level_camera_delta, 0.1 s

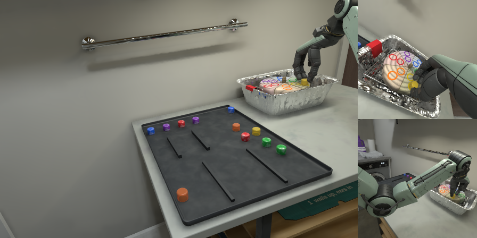R 459 264 862, 0 100 0, -23 0 97, 24, tips 20 35 149, 31 78 150, 8 77 150, -14 51 70. Camera 386, -4 41 91, 99 10 0

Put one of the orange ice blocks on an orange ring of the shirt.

R483484483500500500502t500500500m500501500r500497508
